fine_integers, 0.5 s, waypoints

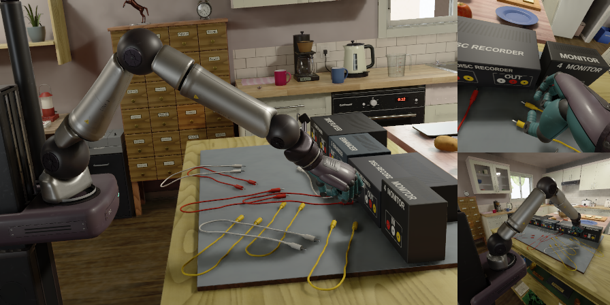R 718 -106 89, 13 36 -92, 93 -36 -1, 11, tips 17 28 106, 18 65 108, 7 44 75, -10 40 66, -22 39 59. Base. Camera 437 -1214 547, 2 96 -28, 100 -4 -8
71829,-10572,8850,-23694,-16290,-4663,1103,1740,2849,10607,1764,6526,10794,662,4376,7461,-990,4021,6600,-2171,3907,5938,0,0,0

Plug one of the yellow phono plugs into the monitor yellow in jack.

74110,-13710,6666,-23870,-15735,-5256,1128,1735,2826,10613,1761,6541,10801,662,4378,7473,-993,4032,6592,-2121,3905,5868,-17,-1,0
